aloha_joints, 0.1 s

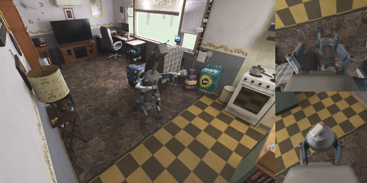R joints 131 32 -106 139 -127 99 -60, 513 -127 787, 74 -18 -64, -23 -97 0, 60. L joints 142 39 -89 116 -60 97 -101, 436 120 896, 0 0 -100, 0 -100 0, 96. Torso joints 98. Base. Camera 1676 -995 1993, -74 34 -59, 42 91 0
[2.477, 0.681, -1.556, 2.021, -1.053, 1.696, -1.765, 1.00, 2.291, 0.561, -1.849, 2.428, -2.216, 1.735, -1.054, 0.63, 0.098, 0.000, 0.000, 0.000]

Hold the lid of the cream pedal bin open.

[2.478, 0.682, -1.555, 2.023, -1.052, 1.696, -1.764, 1.00, 2.292, 0.560, -1.848, 2.430, -2.214, 1.737, -1.052, 0.54, 0.098, 0.023, 0.056, 0.061]
